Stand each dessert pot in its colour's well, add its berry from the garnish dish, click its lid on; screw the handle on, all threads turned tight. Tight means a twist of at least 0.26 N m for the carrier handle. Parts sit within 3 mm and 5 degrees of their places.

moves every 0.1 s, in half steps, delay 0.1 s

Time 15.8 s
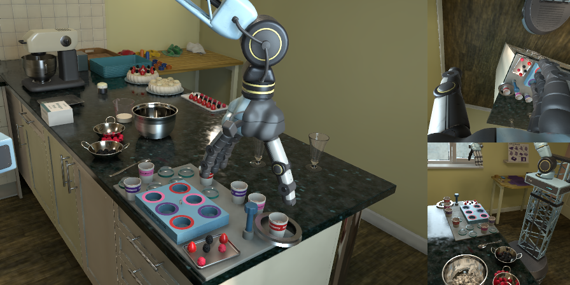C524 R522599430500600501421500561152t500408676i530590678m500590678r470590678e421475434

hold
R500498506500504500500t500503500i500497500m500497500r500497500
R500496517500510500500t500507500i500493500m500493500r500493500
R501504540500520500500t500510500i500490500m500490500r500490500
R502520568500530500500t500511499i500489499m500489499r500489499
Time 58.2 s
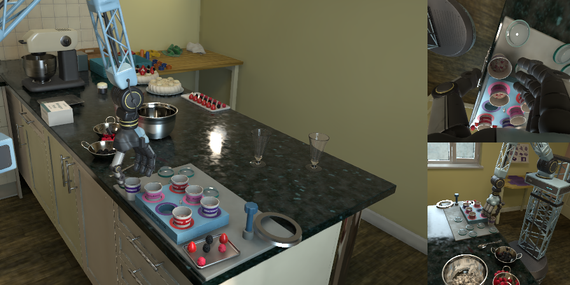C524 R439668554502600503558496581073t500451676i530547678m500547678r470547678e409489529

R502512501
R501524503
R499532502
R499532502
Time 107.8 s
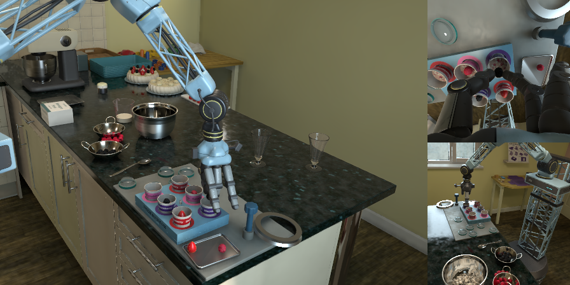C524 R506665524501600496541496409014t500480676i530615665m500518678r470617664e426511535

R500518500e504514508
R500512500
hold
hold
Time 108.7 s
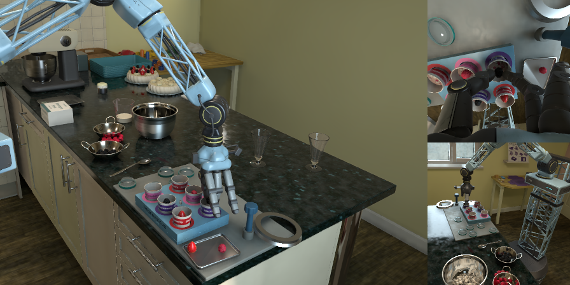C524 R506667524501600496542496409015t500480676i530616664m500518678r470616664e427513536

Rr500501500
Rt500498500i500499501m500501500
R498498499m500501500
R498490499t500497500m500502500
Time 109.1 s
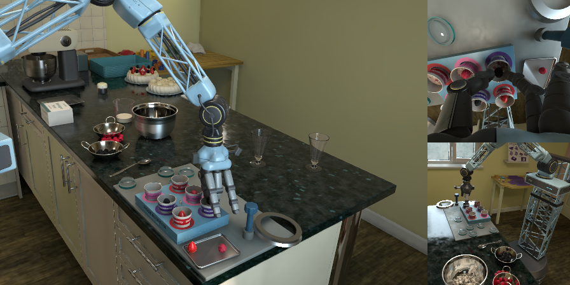C524 R506667524501600496542496409017t500479676i530615665m500520678r470616664e427513536

R500482500t500497500
R500478500i500503497r500504497
R501480498t500499500i500506495r500506495
R501486498i500508494r500506495
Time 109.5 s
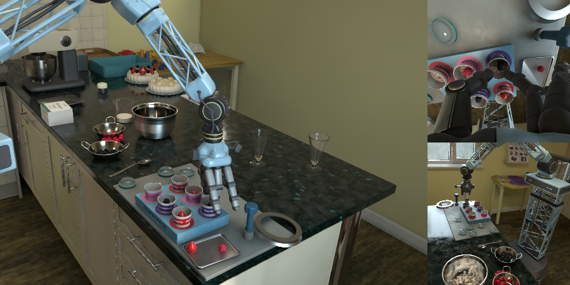C524 R506664524501600496542496409021t500476676i530617663m500521678r470618663e425510536

R500494500i500507494r500506495
Rr500504496
Ri500502498
R500502500t500502500m500497500r500502498
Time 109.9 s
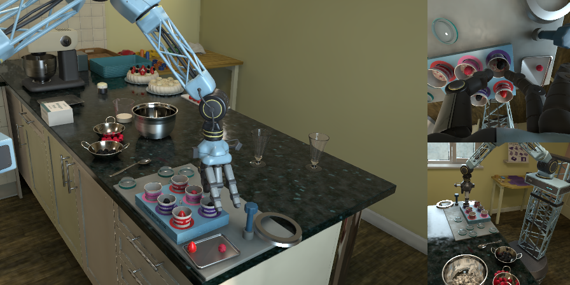C524 R506663524501600496542496409022t500476676i530621660m500521678r470621660e425510536

R501508498t500505500m500494500
R504514495t500505500
R506518496t500505500m500494500
R506518496t500505500m500494500
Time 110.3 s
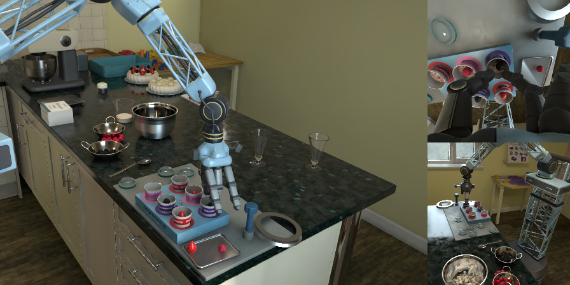C524 R507665523501600496542496409011t500481676i530622660m500516679r470622660e427512535

R503512497t500505500m500494500
Rt500505500m500494500
Rt500505500m500494500
Rt500505500
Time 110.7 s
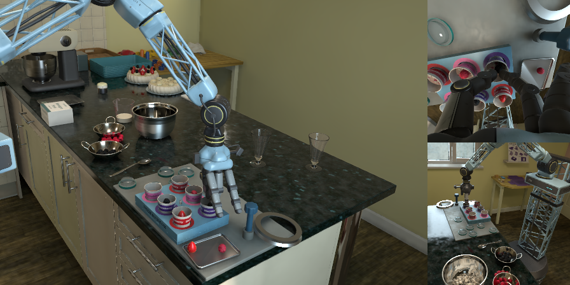C524 R507667523501600496542496409000t500486676i530622660m500509679r470622660e428513535

R500500500t500501500m500498499
R500506500t500502499i500501499m500496498r500501499
R501510498t500503499
R501510498t500503499i500499500r500499500
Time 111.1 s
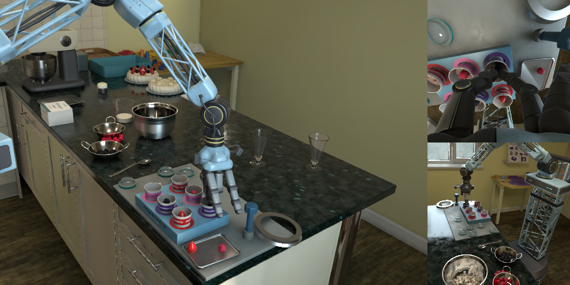C524 R507668523501600496542496409000t500487676i530621661m500508678r470621660e428514535

hold
R497502501m500495498r500501499
R494502504i500503497
R494502506
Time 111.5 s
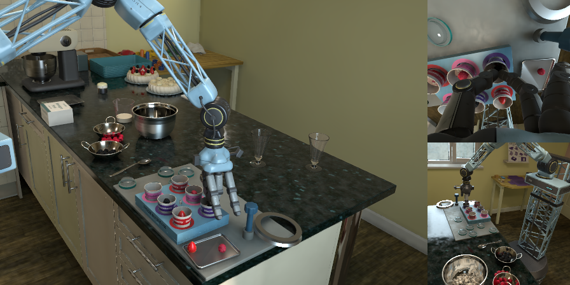C524 R507668523501600496542496409000t500488676i530615665m500508678r470617664e428514535

R494500504
R497500503
R499498502
R500492500
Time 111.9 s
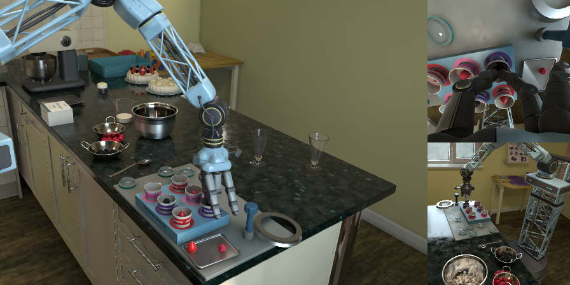C524 R506668524501600496542496409000t500488676i530615665m500508678r470617663e428513536

R500484500
R500470500m500496499
R502462501
R502472501
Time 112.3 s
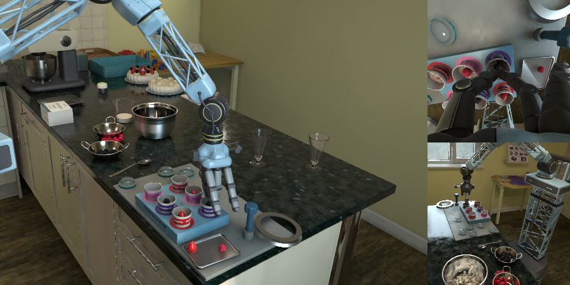C524 R506663524501600496542496409000t500488676i530615665m500508679r470617663e425510535

hold
R500500500
hold
hold
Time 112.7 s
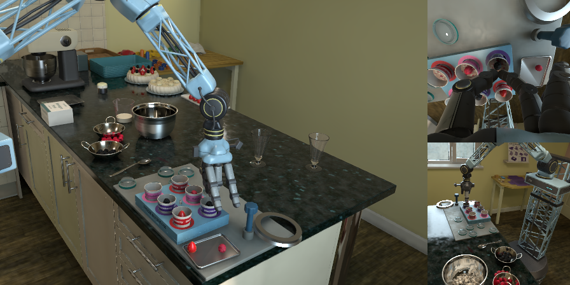C524 R506662524501600496542496409000t500488676i530615665m500508679r470617663e425509535

R499510502
R499520502
R499526502
R499522502
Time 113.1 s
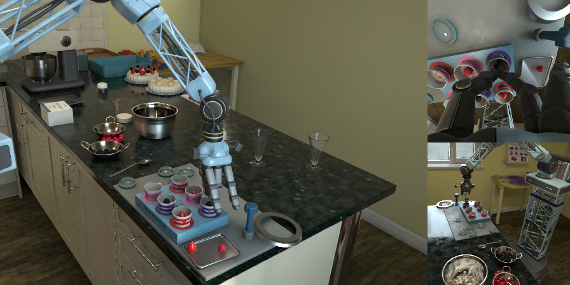C524 R506665524501600496542496409000t500488676i530615665m500508679r470617663e426511535

R497514501
hold
hold
hold
R500506500t500502499m500497498
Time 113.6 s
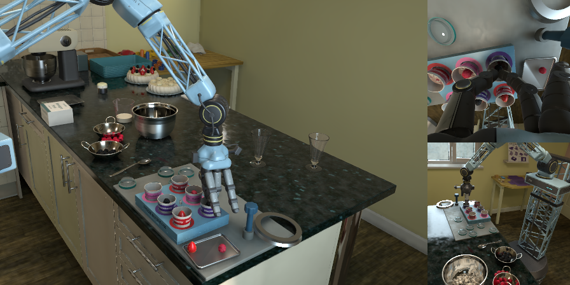C524 R506667524501600496542496409000t500488676i530615665m500508679r470617663e427512536

R499510497
R499510497
R500506500
R500504500m500496499
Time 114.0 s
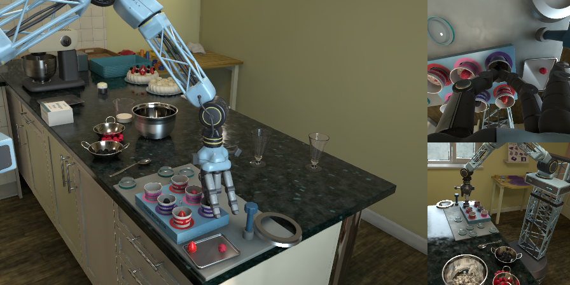C524 R506668524501600496542496409000t500488676i530615665m500508678r470617663e428513536

R501502498m500495499
hold
hold
R501500498
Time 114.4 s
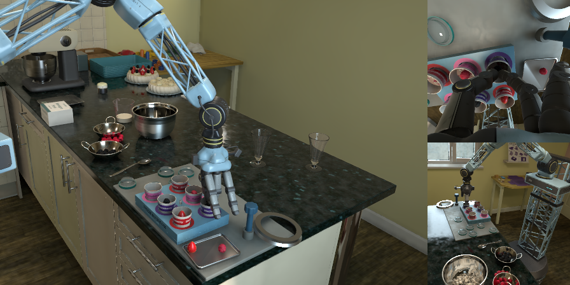C524 R506669524501600496542496409000t500487676i530615665m500507679r470617663e428513536

hold
R502492501
R500484500
R500470500m500497498
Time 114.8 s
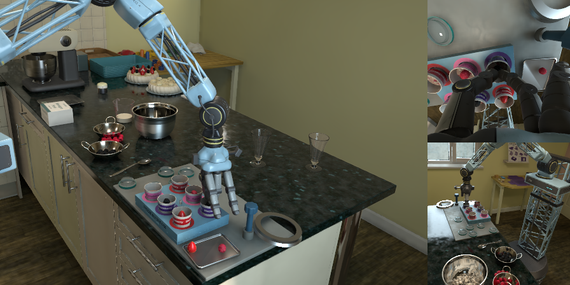C524 R506667524501600496542496409000t500487676i530615665m500507679r470617663e427512535

R500462500
R502470501
hold
hold
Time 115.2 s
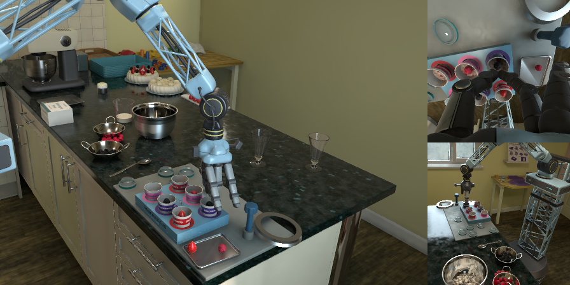C524 R506662524501600496542496409000t500487676i530615665m500507678r470617663e425509535

hold
R497510501
R497520501
R497526501
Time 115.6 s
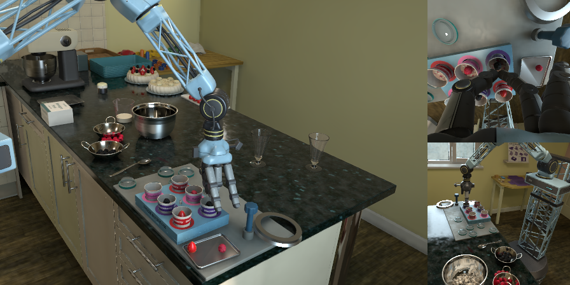C524 R506664524501600496542496409000t500487676i530615665m500507678r470617663e426510535

R499522502
R498514499
hold
R500500500
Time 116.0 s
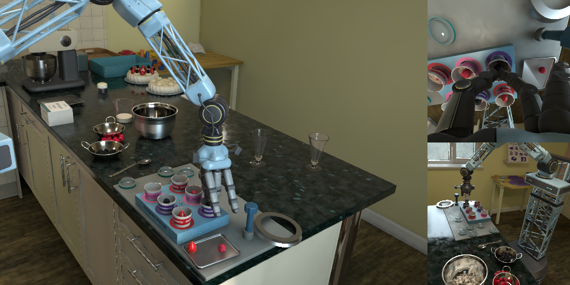C524 R506667524501600496542496409000t500487676i530615665m500508678r470617663e427512535

hold
hold
R498506499
R498512499
R498512499
